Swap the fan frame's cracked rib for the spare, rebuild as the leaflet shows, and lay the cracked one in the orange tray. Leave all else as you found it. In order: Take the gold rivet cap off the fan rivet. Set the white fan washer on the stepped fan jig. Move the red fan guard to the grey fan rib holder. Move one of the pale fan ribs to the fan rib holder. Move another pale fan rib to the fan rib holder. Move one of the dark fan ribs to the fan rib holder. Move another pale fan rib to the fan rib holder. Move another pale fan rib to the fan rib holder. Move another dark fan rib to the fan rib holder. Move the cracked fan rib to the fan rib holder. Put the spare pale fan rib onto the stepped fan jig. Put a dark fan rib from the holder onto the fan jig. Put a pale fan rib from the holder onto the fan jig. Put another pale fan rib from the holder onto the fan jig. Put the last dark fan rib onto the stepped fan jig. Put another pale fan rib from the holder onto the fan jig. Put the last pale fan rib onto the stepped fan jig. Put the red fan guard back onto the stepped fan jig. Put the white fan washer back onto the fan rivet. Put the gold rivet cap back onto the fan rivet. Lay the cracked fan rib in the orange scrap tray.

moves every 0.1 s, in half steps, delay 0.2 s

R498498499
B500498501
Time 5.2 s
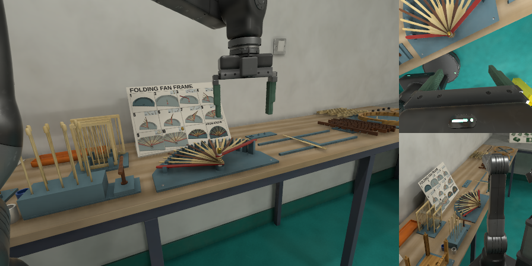C516 R531521360500600500600500502110e456436312

B499494504
B497487508
B496480513
B495473517
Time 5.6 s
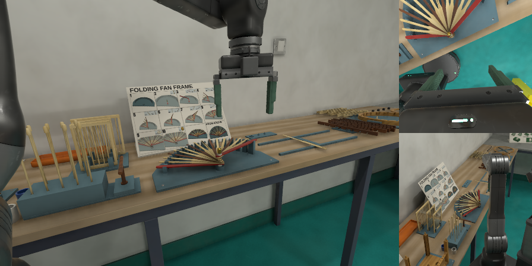C516 R531520361500600500600500503110e457436312

B494467520
B493462524
B493456528
B492451531
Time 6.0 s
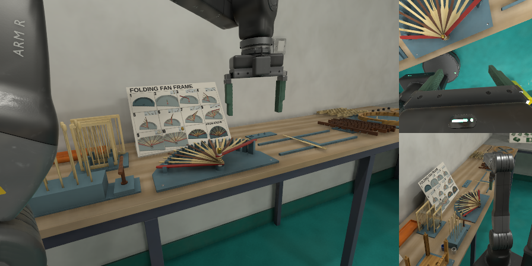C516 R539520364500600500600500508110e466436311

R500500500 B491446534
B491442537
B491438540
B490434541
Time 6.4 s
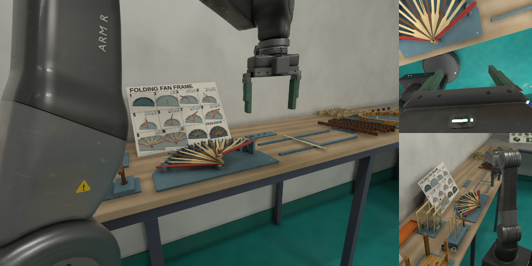C516 R552520371500600500598500517110e483436311

B489432543
B489430544
B489428546
B489427546
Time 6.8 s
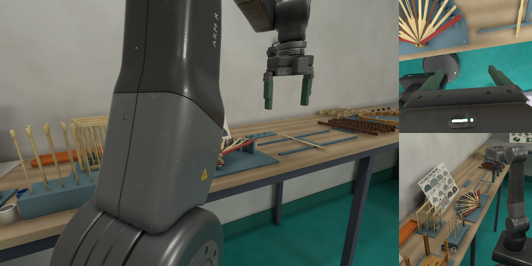C516 R567521382500600500595500530110e506436314

B489427546
B489428546
B489428545
B489430544
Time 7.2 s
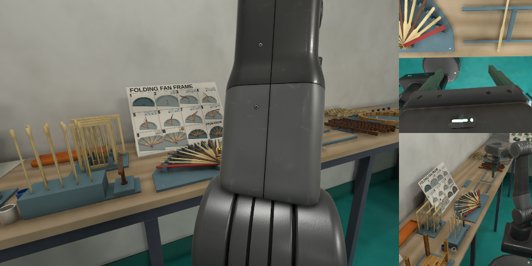C516 R583521396500600500590500543110e532436320

B489432543
B490435542
B490438539
B491442536
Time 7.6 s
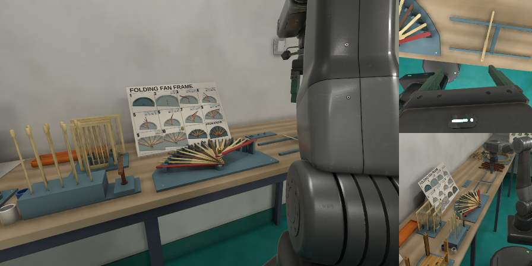C516 R596521412500600500584500554110e555436330

B491446534
B492451531
B493457528
B494462524
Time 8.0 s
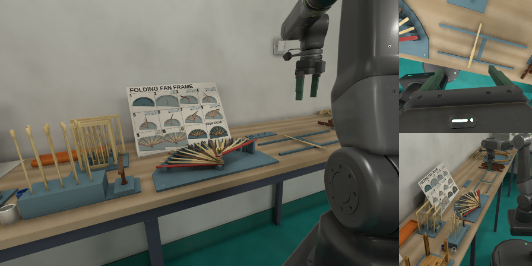C516 R604521425500600500578500563110e574436340

B494468520
B495474516
B496481513
B498487509
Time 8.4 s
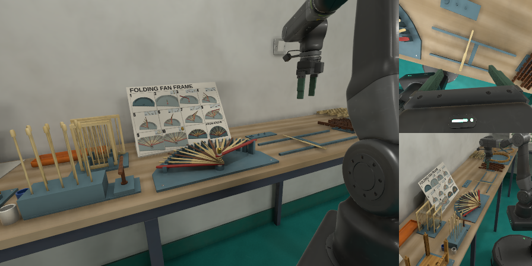C516 R609521435500600500573500568110e585436348

hold
hold
hold
hold
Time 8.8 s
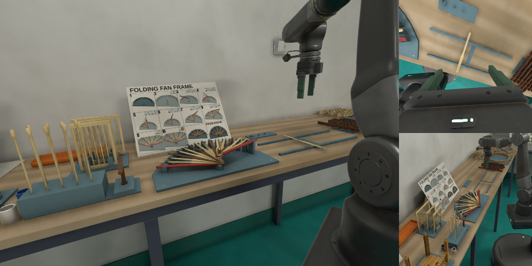C516 R610521438500600500572500570110e589436351

hold
hold
hold
R491500492500504500460
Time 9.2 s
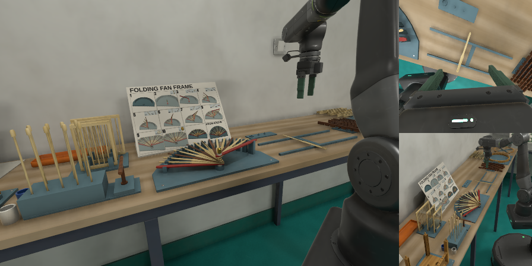C516 R610521437500600500572500570110e589436351

R478502486500510500460
R459506474500520500460
R443508465500528500500
R431510458500534500460
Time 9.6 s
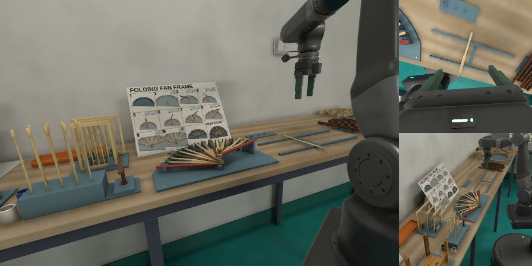C516 R607521436500600500575500566102e588436350

R426512456500538500460
R423514454500538500460
R423514454502538501460
R423514454502538501481
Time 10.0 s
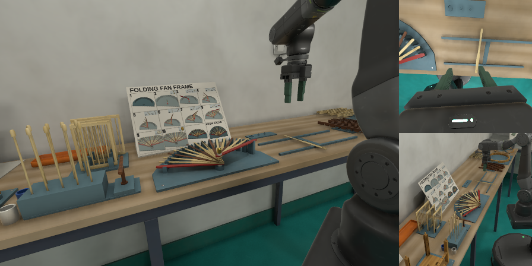C516 R592524427500600500590500544051e585434342

R423514454500538500500
R423512454499538502500
R425512455499540502500
R425514455499540502500
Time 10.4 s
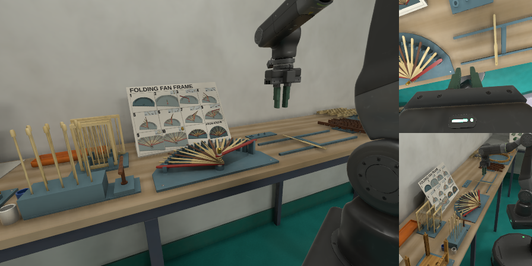C516 R576527417501600500599499517021e583432333

R423514454500538500500
R423514454502538501500
R425514455500538503500
R425514455499538502500
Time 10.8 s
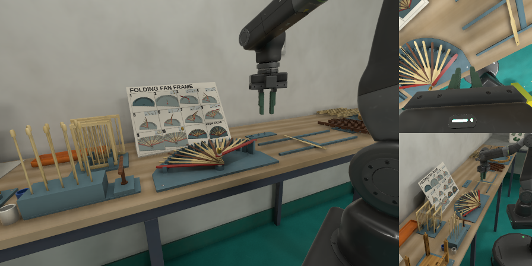C516 R560530407501600500599499488021e582432328

R425514455499538502500
R425514455500538500500
R425514455500540500500
R423514454500540503500
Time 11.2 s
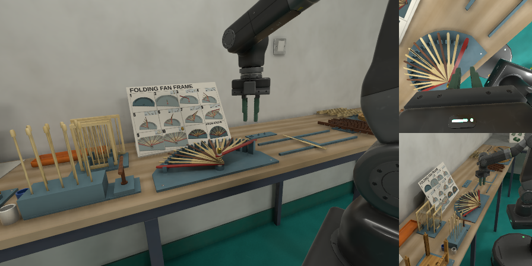C516 R543533398501600500592500460021e582432325

R425514455500538503500
R428512458499536502500
R432516462499534502500
R450528472499526502500
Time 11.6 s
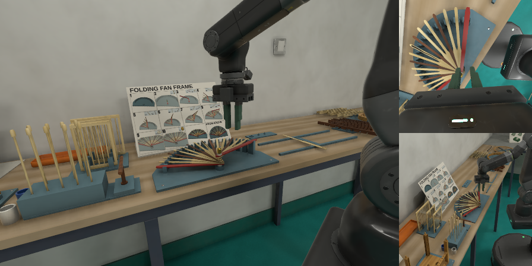C516 R527537388501600500577500436021e579432326

R468538482499516502500
R485536492500508500500
R497524497
R501510498
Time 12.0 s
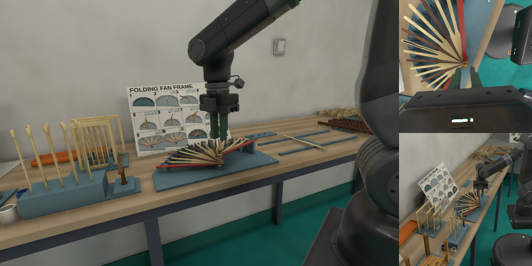C516 R518543382501600500565499424021e572433328

hold
R500500500
hold
hold
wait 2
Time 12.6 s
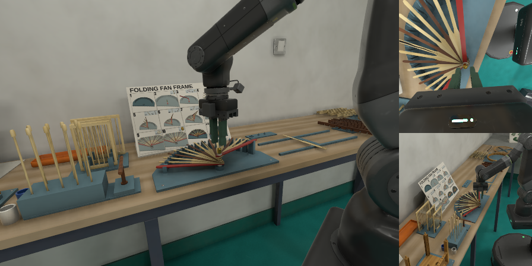C516 R517545382501600500564500424021e570433329

hold
R503508500
R504518501
R502524501
R502524501
R500520500
R501516498
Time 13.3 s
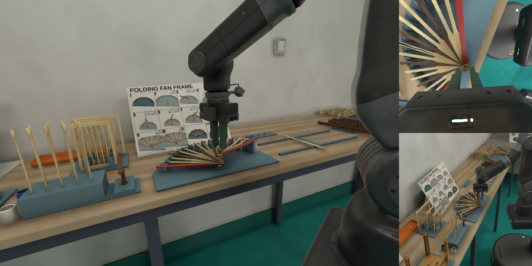C516 R518549383501600500564499424021e569434330

hold
hold
hold
R500500500500500500485
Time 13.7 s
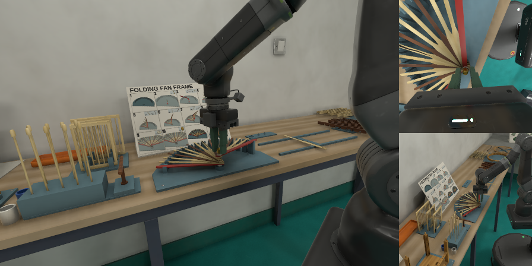C516 R518552383501600500564500424021e567434332

hold
hold
hold
hold
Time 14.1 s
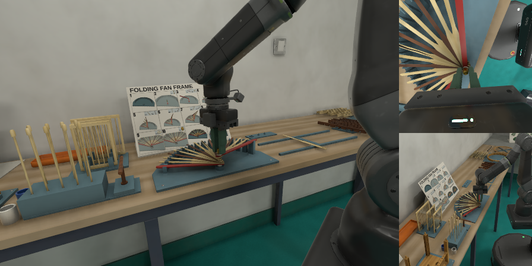C516 R518552383501600500564499424012e566434332

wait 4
R503498500
hold
hold
R501498498500502500500
R503498500497506500500
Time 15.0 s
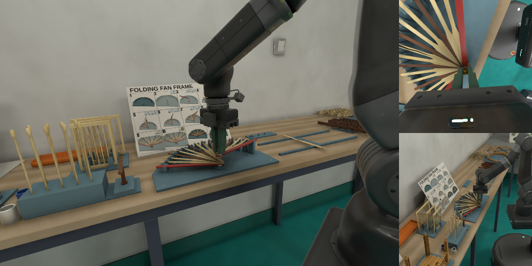C516 R518552383501600500564500424012e567434332

R502498501496510499500
R500500503494514498500
R500500503493518496500
R500500503491524495500
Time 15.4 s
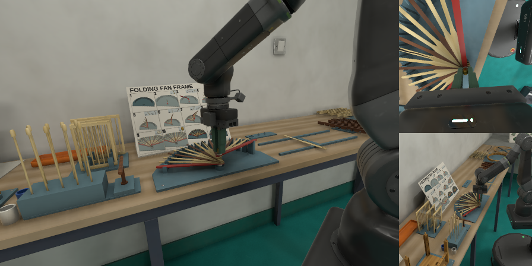C516 R518552383501600498560498420012e566434332

R499500504490524494500
R499500504490524494500
R500500503491522495500
R500500503492518493500
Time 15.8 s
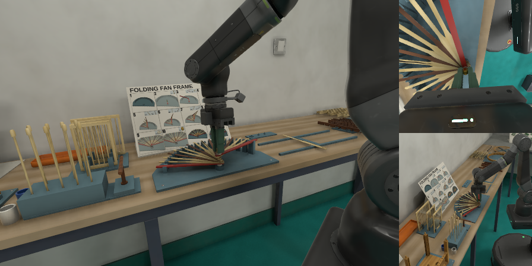C516 R517552384504599490546490412012e564435335

R500500503491512495500
R500500506488506495500
R500500506490504496500
R500498506493502496500
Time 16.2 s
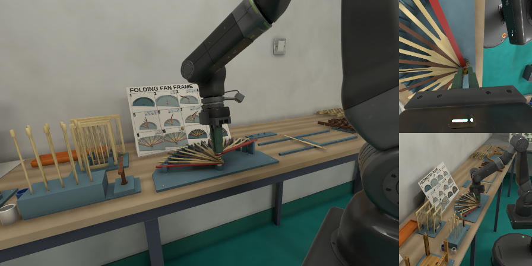C516 R517552385506598483534482408012e561436338

R499498507494500498500
hold
R498498509
R498498511
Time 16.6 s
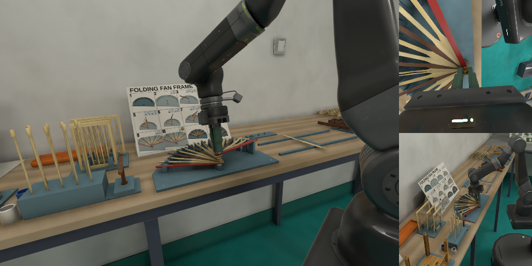C516 R517552385508597477533476409012e558438341

R497498513
R497496516
hold
R495496517
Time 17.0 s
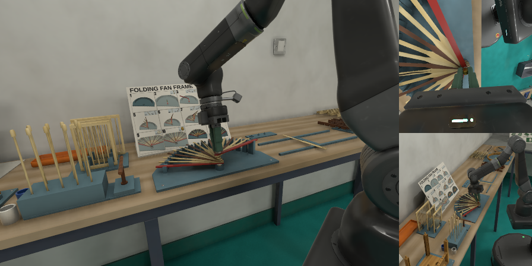C516 R517552385509597476533475409012e557438342

hold
hold
R500498500504498501500
R501498498506498502500
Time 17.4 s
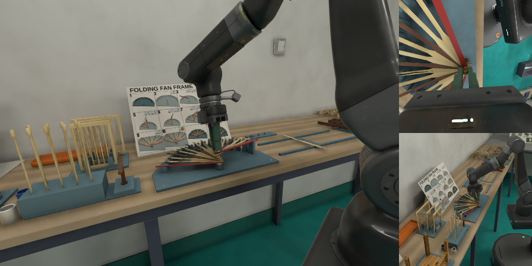C516 R517552387508597477533475409012e557438343

R504496493510500504500
R505496488514500505500
R505496486516500506500
R506496487513500506500
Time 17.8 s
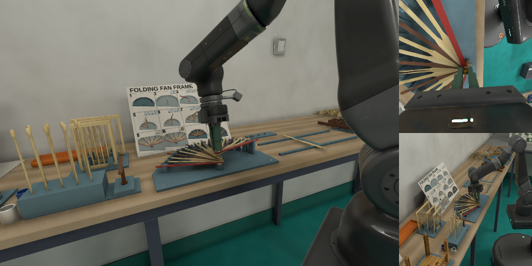C516 R517551386507598482533481408012e559437341

R505496488514500505500
R504498493514500505500
R501498493512500505500
R502498494510500504500
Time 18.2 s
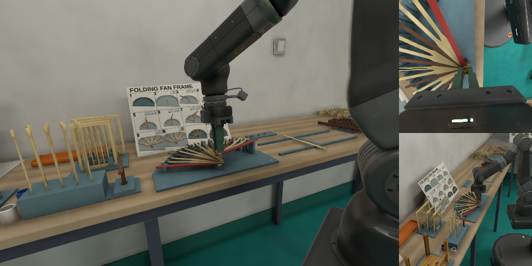C516 R518551384503600493534492406012e564435335

R504500495509500502500
hold
hold
hold
